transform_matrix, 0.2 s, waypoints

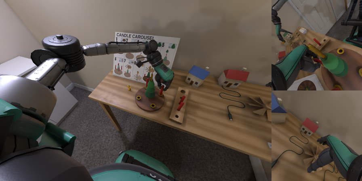R 583 -419 132, 0 -1 -100, 100 0 0, 96, tips 15 -12 123, 21 106 124, 4 107 125, -13 107 122, -28 104 102. L 500 44 82, -2 -5 -100, 34 94 -6, 1, tips 15 -36 124, 16 -59 125, 6 -45 63, -10 -43 56, -22 -42 51. Base. Head 23 42. Camera 138 32 472, 58 29 -76, 38 -92 -6
right matrix: -0.005 1.000 0.000 0.583 1.000 0.005 -0.005 -0.419 -0.005 0.000 -1.000 0.132; gripper: 0.096; thumb: 0.015 -0.012 0.123; index: 0.021 0.106 0.124; middle: 0.004 0.107 0.125; ring: -0.013 0.107 0.122; little: -0.028 0.104 0.102
left matrix: -0.940 0.341 -0.023 0.500 0.341 0.939 -0.051 0.044 0.004 -0.056 -0.998 0.082; gripper: 0.001; thumb: 0.015 -0.036 0.124; index: 0.016 -0.059 0.125; middle: 0.006 -0.045 0.063; ring: -0.010 -0.043 0.056; little: -0.022 -0.042 0.051
base: 0.000 0.000 0.000
head: 0.399 0.737

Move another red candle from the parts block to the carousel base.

right middle: 0.004 0.106 0.125
left matrix: -0.940 0.341 -0.024 0.500 0.341 0.939 -0.050 0.044 0.005 -0.055 -0.998 0.081; gripper: 0.002; thumb: 0.015 -0.034 0.124; index: 0.016 -0.060 0.125; little: -0.021 -0.042 0.051
